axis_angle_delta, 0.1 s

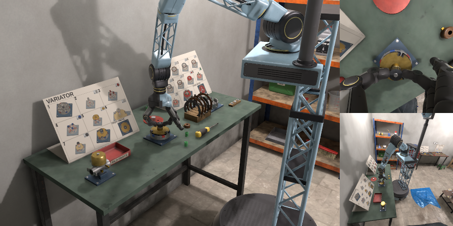R 552 217 71, 0 0 -100, -86 -51 0, 26, tips 0 -27 158, 30 95 176, 0 22 160, -30 102 174. Camera -128 1570 832, 38 -82 -42, -91 -42 0

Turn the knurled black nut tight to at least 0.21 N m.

position: 0.0 0.0 0.1; rotation: 0.00 0.00 1.00 3.0; gripper: 1.2; index: 0.0 0.0 0.0; middle: 0.0 0.0 0.0; ring: 0.0 0.1 -0.1
